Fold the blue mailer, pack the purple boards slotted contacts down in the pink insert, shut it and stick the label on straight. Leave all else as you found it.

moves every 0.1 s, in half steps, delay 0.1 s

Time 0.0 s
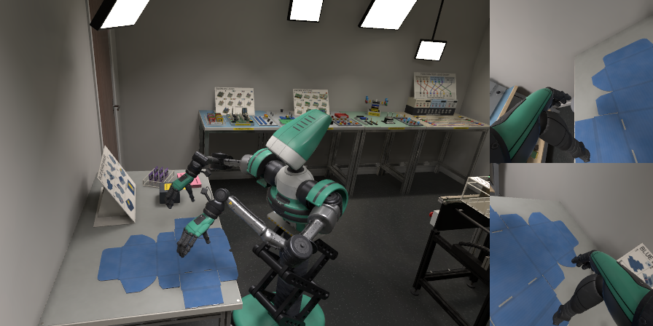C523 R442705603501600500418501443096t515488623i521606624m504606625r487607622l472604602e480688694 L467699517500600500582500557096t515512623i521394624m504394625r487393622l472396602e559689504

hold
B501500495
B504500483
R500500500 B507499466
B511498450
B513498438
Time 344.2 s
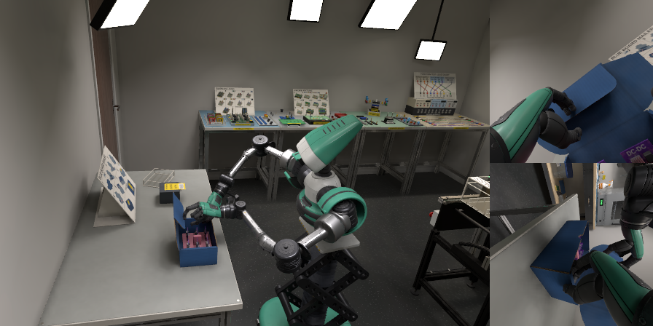C523 R467727606431571486520500402003t517537624i526555626m507556625r490543556l478541551e536665704 L455704568424564485563577512033t515477624i523428625m506429625r490460565l478460559e553696506

Rt505529486i494483492m498487493 L531502506
Rt502511497i498494498m499496498 L550500509
Rt500499500i500501500m500501500 L557496506499502498500
Ri499502500 L558478476499504496500e528486455
R504494499t500499500i500502500m500502500 L552458445495508495500i501499500e544466431
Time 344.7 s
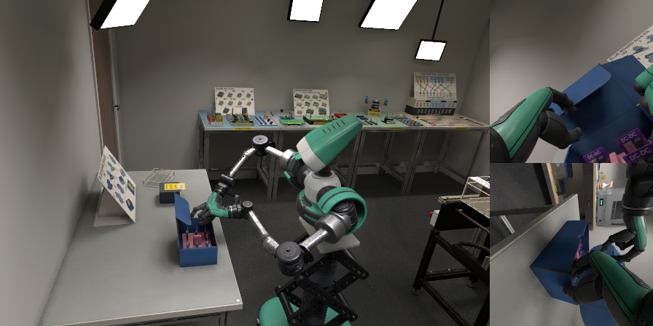C523 R467727606431571486520500402007t517535625i527557626m507557625r490543556l478541551e536665704 L465704569425564485563577512031t515477624i523431625m506430625r490460566l479461559e555697503

R522462488t500498500i500502500m500502500 L540456440484522488500m500500501
R535428483t500495499i500506499m500505499r500499502l500499501 L527466454475538478500
R519414509499492504500t499490499i499510500m500510500r500497503 L517474462473548476500i500499500
R489424546498484507500t499488499i498512500m499512500r500498506l500499504 L513480462474550478500
R462442560496474507500t499492500r500499504l501499504 L505486464477546483500
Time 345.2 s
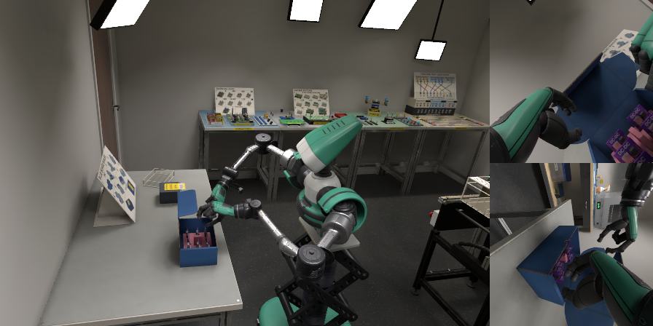C523 R471714607430570484523500403023t516527624i526565625m507565625r490540558l478540552e539663707 L473696557432573493573566481032t515477624i524430625m507430626r490460566l479461559e568686486

R446460556494468510500i498504500r500500503l501499506e512536513 L500490467482542488500
R441470549493464512500r500500502e496544501 L496496468485540491500
R439476543493464512500r500500502l501500504e482536488 L496498468486538495500
R441478536493466512500t500501500r500500502l500500502 L496502470487538499500
R442478530493468512500r500500502 L495502472488536501500e519446493
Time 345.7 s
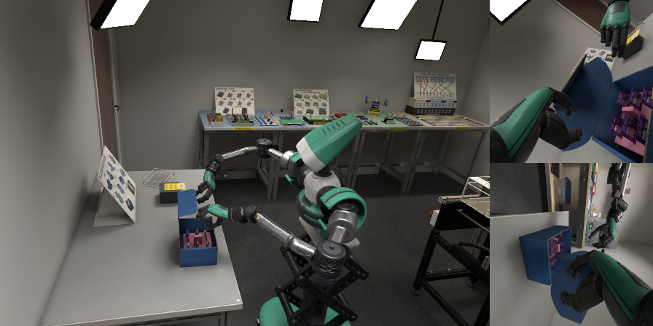C523 R456704619433561458552498415034t515522624i524571626m506572625r490540564l479539559e540672708 L473695549438578505562554443032t515477624i524430625m507430626r490460566l479461559e582674477

R444486523494472510500r500500502 L495502472488534501500e512452497
R447492512496476509500 L493498473488530503500e510470497
R451496503498480509500 L494502477491528506500e504502499
R454498500498482507500e457520447 L496502478489526507500e501530498
R454498498497484505500e458524443 L498504478488530509500e498552501
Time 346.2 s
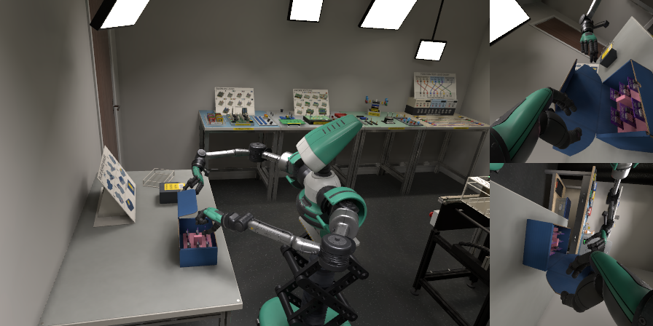C523 R443701621440554441569500428034t515522624i524571626m506572625r490540566l478539559e530675697 L471695543437576514543549425032t515477624i524430625m507430626r490460566l479461559e584670476

R453504496e462522442 L498506469483540515500e494562502
R457498493499498502500e470512450 L496506462479548522500
R476500496 L495506458474550528500
L494508460473550530500
R501498502 L491510465471548532500
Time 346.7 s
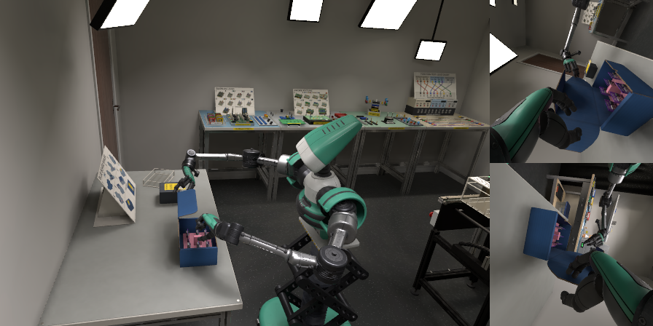C523 R436702620442553438573499431034t515522624i524571626m506572625r490540566l478539559e524678687 L470697534432569524507539408032t515477624i524430625m507430626r490460566l479461559e582680477

L486510469468544535500
L480514470466540536500
L470512473467536532500
L454510475472530526500
L441504480480520518500e435486544
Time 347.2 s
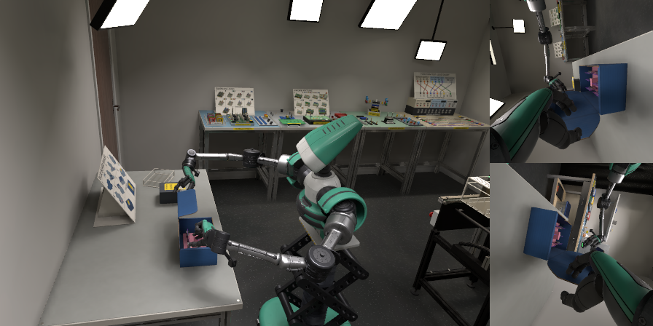C523 R436701620441553439572500431034t515522624i524571626m506572625r490540566l478539559e524678687 L463699526423555534464506407032t515477624i524430625m507430626r490460566l479461559e570684484

L441502487490508509500e439484545
L452500492e452486538
L474500495498500501500
Rm500499500
hold
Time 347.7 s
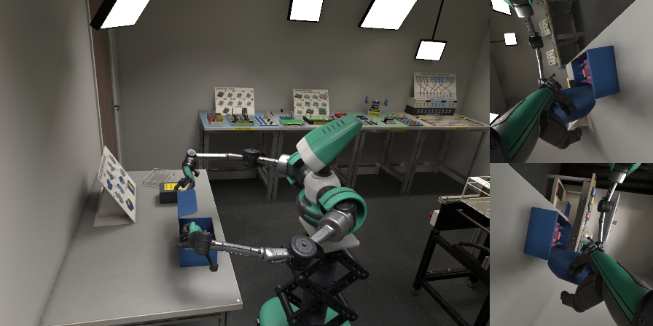C523 R435702620441553439572500431034t515522624i524571626m506572625r490540566l478539559e524678687 L453700524423553535459500409032t515477624i524430625m507430626r490460566l479461559e560681492

L502498499
R503500495500504500500 L500498506500496500500
R508500477502514499500e512508522 L494498522500490500500
R511500464502524499500e521516532 L491498536500484500500
R512498460500524500500 L489498538500482500500
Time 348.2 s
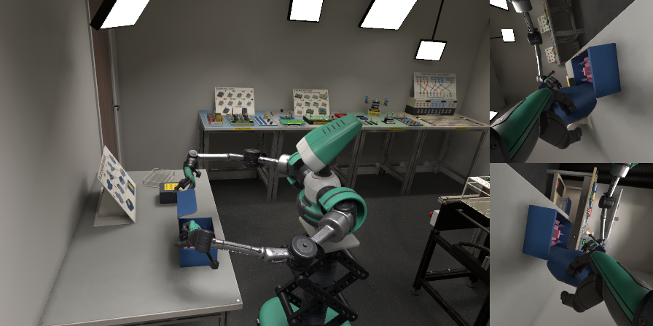C523 R436702617438553443568500426034t515522624i524571626m506571625r490540566l478539559e525679689 L453699527421553531463500407032t515477624i524430625m507430626r490460566l479461559e560682491

R511496470498524501500 L494500531500480500500
R512498484500524500500 L501500520500476500500m500500499
R517500493500528500500 L507500513501472502500t500498500
R520498497500528500500t500502500 L513498509501470502500t500499500
R520500497498530501500t500503500 L515498510500470500500t501494500i500502500m499503500
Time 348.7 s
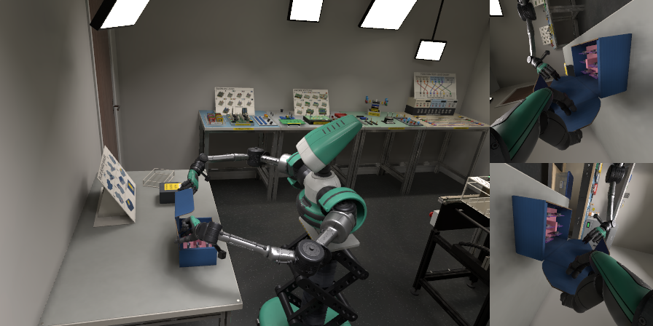C523 R439702613426553459549501413036t515520624i524571626m506571625r490540566l478539559e530679697 L452699531416553514484500401036t514480624i524430625m507429625r490460566l479461559e566682487

R517500495500532500500 L515498510500468500500t502488498i499505499m499506499r500500497l500500498e531474475
R517500493500534500500t501504500e518468522 L513500511498466501500t502481496i499508498m499509498
R519500493500534500500e515460517 L515500510498464501500t502483497i499505499m500508498r500500497l500500497
R519500493498534501500t502505500 L513500511500464500500t502488498i500502500r500500497
R518502491499532502500 L512502513501466504500t502495499i500499501m500505499l501499498
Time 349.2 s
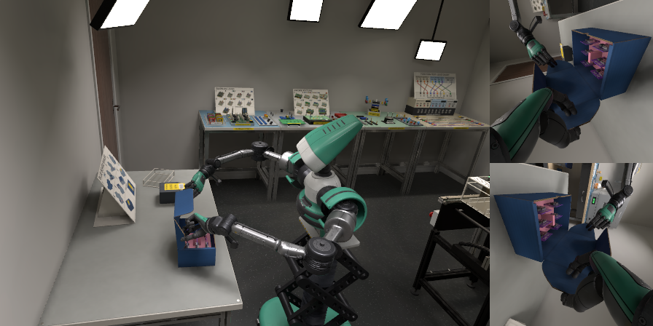C523 R443701613417553481522501402036t514521625i524571626m506572625r490540566l478539559e535673703 L456699533416553489512499401024t514473624i523437624m507431625r490460563l479461557e573676481

R516502490500530506500 L509504512500470508500t501499500i501497501m499504500r500500497l501499498
R518502489499524511500 L512504513499476511500t502500500m499503500l500500498
R519502487499520513500i500497500m500498500 L514502515497480513500t502497500r499499499l500500498
R524502488498512517500t501503499i500494500m500495500 L517500518494488518500t503490498i500502499m500505498l500500499
R527502485500506523500m500495500 L520500522493494520500t503483495i499506498m500507497r500499499l500499499
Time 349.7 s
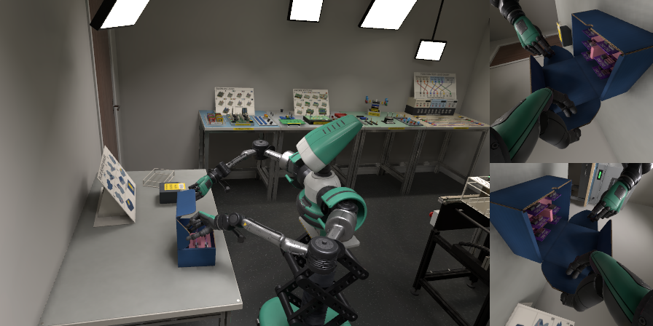C523 R448701611411546499501500400035t514520625i524570626m506570625r490540566l478539559e536672705 L460699537416546471533500406027t514476624i524434625m506433625r490460560l479460554e575674480

R527504485500502523500t501503500i500494500m500495500 L521502523493498520500t502482495i499507498m500507497r500499498l500499499
R525502485500502523500t501502500i500494500m500495500 L519502526493500520500t502484496i499507499m500506499l500499498
R521502486501500520500t501501500i500494500m500495500 L515502525493500520500t501491498m499506499r500499498
R522502482501500520500i500494500m500495500 L515502525493500520500i500503499m499507498
R520502480499498521500i500494500m500495500 L513500526495502520500t500494498i500504499m499508497
